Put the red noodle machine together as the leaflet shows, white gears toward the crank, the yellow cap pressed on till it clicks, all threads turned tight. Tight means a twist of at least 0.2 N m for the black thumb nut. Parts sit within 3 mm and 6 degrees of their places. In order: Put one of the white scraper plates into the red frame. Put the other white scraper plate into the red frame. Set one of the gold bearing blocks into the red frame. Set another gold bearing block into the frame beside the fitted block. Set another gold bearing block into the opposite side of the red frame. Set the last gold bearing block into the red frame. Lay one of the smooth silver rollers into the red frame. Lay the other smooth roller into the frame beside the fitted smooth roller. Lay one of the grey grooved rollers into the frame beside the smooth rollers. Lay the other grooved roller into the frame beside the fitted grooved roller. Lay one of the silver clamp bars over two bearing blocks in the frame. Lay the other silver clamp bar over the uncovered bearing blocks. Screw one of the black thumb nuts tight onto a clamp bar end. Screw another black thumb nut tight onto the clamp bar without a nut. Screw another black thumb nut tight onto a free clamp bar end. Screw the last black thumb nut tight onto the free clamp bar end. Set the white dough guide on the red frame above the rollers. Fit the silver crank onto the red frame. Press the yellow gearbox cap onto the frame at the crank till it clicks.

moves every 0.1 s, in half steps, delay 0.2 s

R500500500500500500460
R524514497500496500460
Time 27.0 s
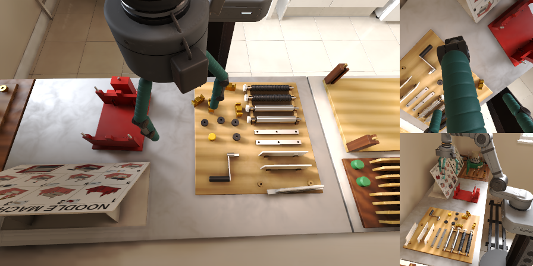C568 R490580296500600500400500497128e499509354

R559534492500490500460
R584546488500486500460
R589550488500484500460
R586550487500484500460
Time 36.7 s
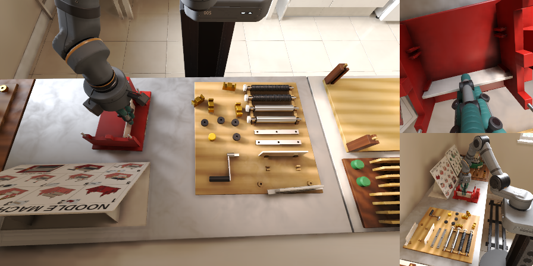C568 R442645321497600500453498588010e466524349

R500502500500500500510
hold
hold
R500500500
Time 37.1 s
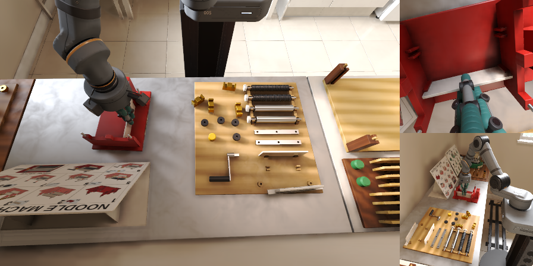C568 R442645321497600500453498588012e466524348

hold
hold
R500488500
R502466499
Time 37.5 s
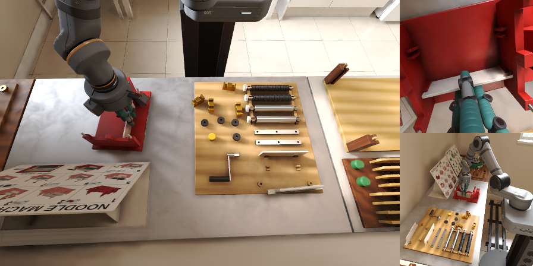C568 R442645321497600500453498588020e466524348

R509454499500496500500
R521456496502492499500
R548468489502482499503
R580482481502472499503
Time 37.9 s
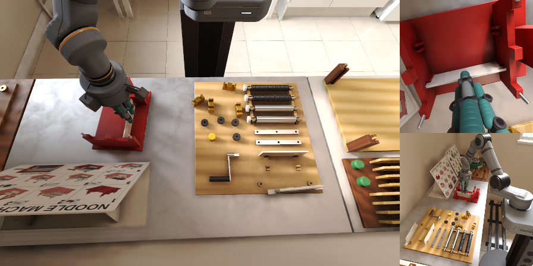C568 R444638321497600500451499587020e468520351

R604490478502464499500
R608492478502462499500
R606494477501460497500
R604494478501462497500
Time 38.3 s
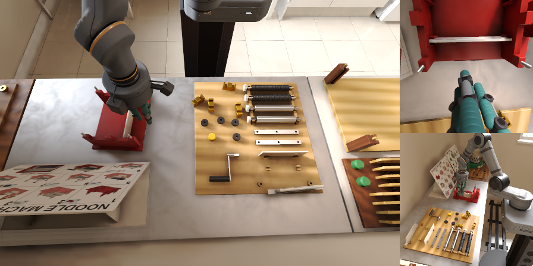C568 R462634317498600501433498574023e480516351

R607494479502462499500
R608492478500462500500
R607492479501462497500
R606494477501462497500
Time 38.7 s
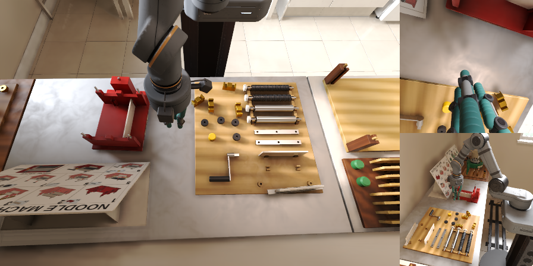C568 R485632312498600501414498551023e495514348

R604494478501462497500
R607494479501460497500
R607494476499460498500
R606494477499462498500
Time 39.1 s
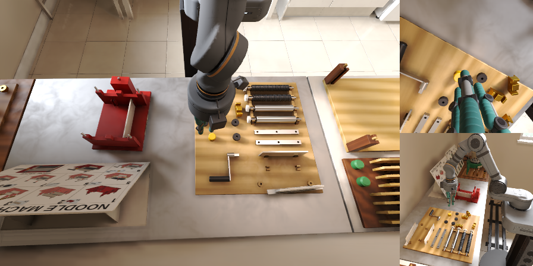C568 R509631308499600501403499524023e509513347

R606494477501462497500
R606494477502462499500
R606494477499462498500
R607494479499462498500
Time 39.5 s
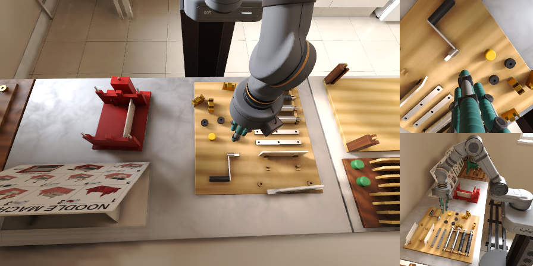C568 R533629303499600501400499494023e523515345

R605492480499462498500
R606494477499462498500
R597502478499466498500
R578514482499472498500
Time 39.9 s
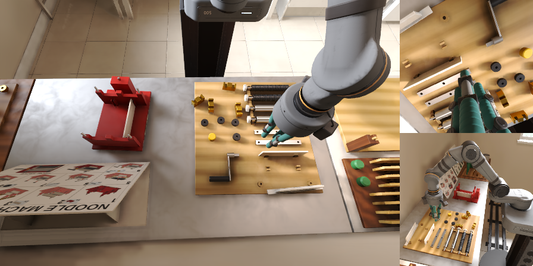C568 R556628298499600500406499465023e537519343

R550520490499480498500
R520518495
R503512498
hold
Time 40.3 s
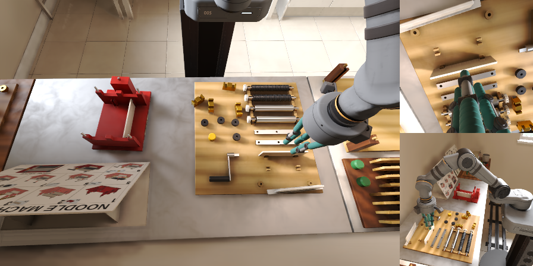C568 R571630295499600500415499448023e548526340

R500502500
hold
hold
R498524501
R499546498503500501500
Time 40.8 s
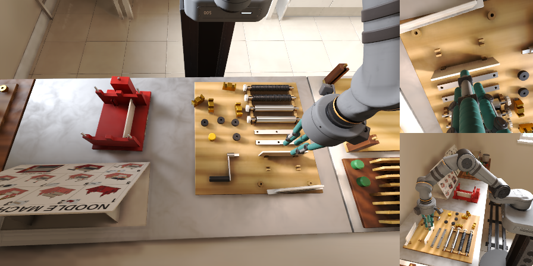C568 R571632295500600500414500448023e548527339

R499554498
R500548500
R500536500
R500524500
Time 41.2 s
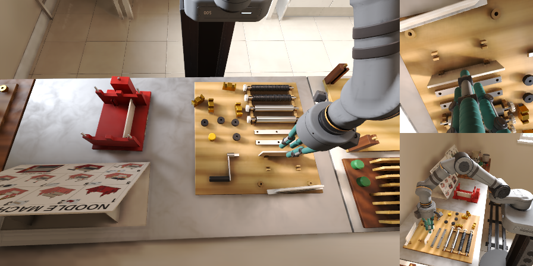C568 R571640295499600502414500448023e550532336

R500512500
hold
hold
R500498500500500500483
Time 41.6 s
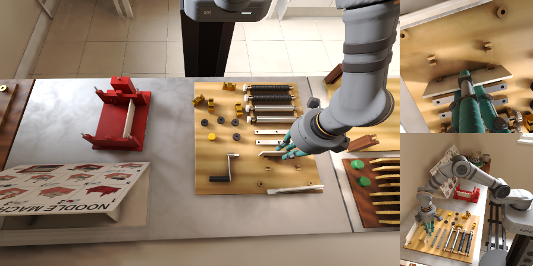C568 R571646295499600501414500448023e551535334

hold
hold
hold
hold
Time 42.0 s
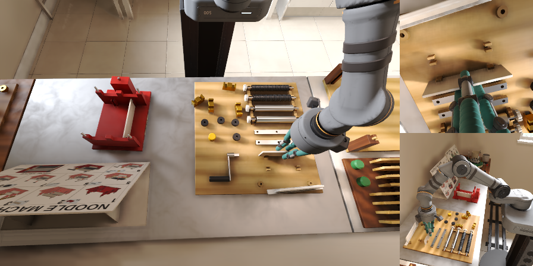C568 R571645295499600501414500448019e551535334

hold
hold
R501500502500500500496
hold
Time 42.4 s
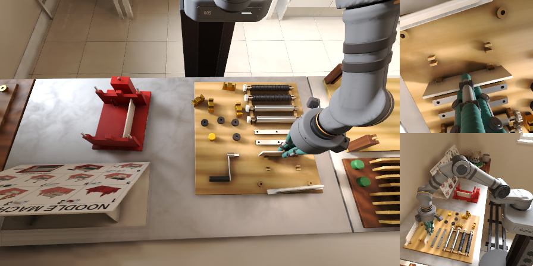C568 R571645295499600501414500448010e551535334

hold
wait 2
R499480503
R498462501
R498452501
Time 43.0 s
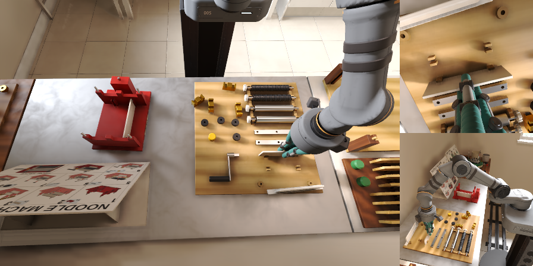C568 R571645295499600501414500448010e551534335

R500456500
R502474499
hold
R499500498
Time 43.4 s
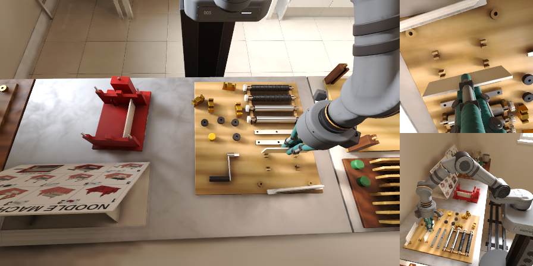C568 R571636295500600501414500448010e549530337

hold
hold
hold
B500497500
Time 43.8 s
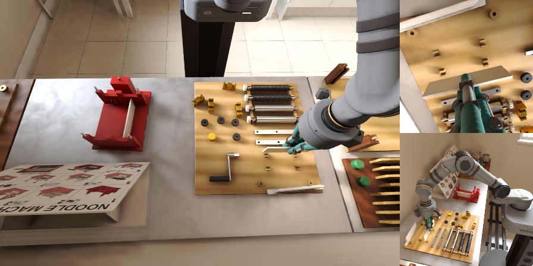C568 R571635295499600501414500448010e549529338

B500490500
B500479500
B500467500
B500456501
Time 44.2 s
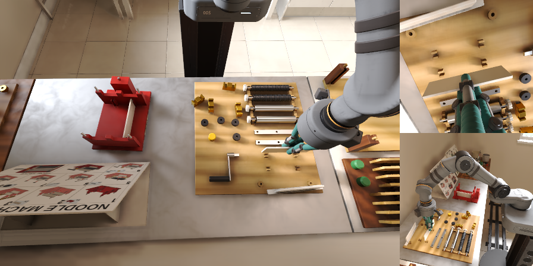C568 R570636295499600501414500448010e547529338

B500448501
B500442500
B500438500
B501436501
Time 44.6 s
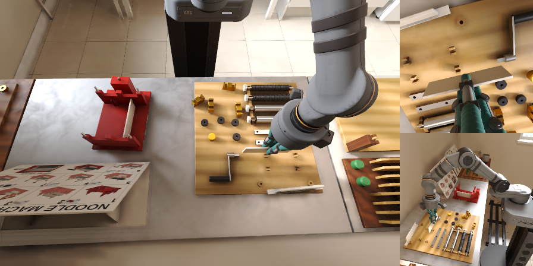C568 R551635294499600501414500448010e529529337

B501436501
B499437501
B499440500
B501446500
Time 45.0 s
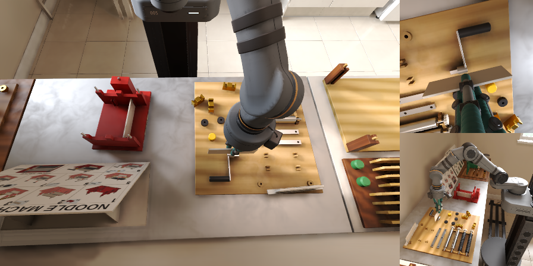C568 R523635293500600501414500448010e502529336

B501454500
B499463501
B499474501
B501485500
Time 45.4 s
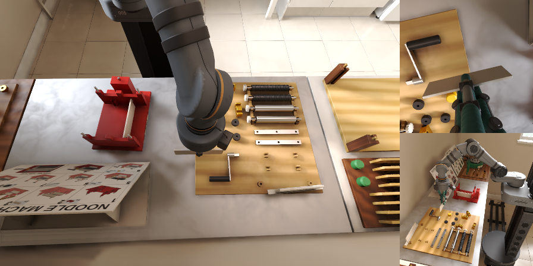C568 R499635292500600501415500448010e477529335

hold
hold
hold
R501498502
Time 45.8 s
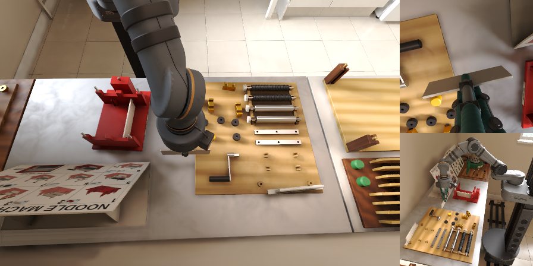C568 R491635292500600501415500448010e470529335

hold
hold
hold
R479464511500486500500
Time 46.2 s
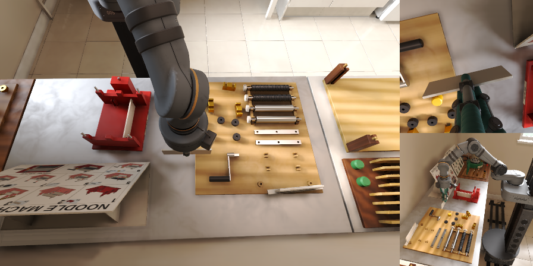C568 R492635292499600501415500448010e470529335

R455428518500472500500
R442418524502466499500
R439428526502464499500
R437446527503460501500
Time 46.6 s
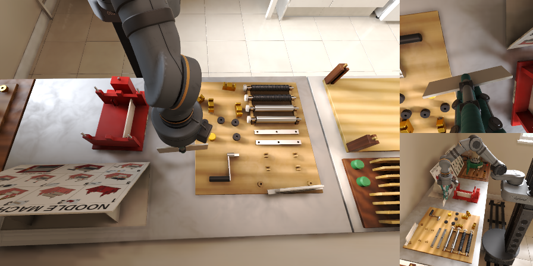C568 R488628294500600500421500439010e466523339

R432460530503456501500
R424472533503452501500
R419482536500450500500
R416492535500448500500
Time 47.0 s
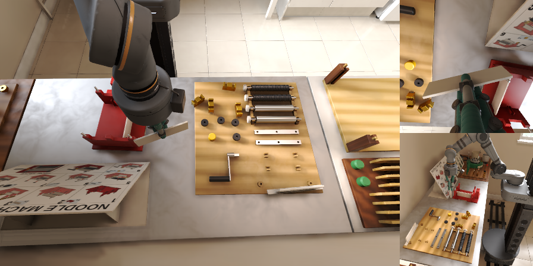C568 R474615300500600500442500418010e454513347

R414498536503446501500
R413502538503446501500
R414504536500446500500
R415508538500446500500
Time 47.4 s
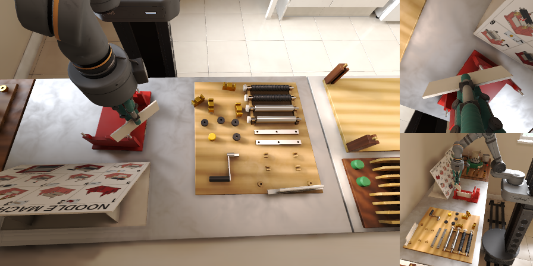C568 R455613308500600500479500402010e441508355

R417516537503448501500
R419530536503448501500
R424542533500452500500
R443550526500464500500
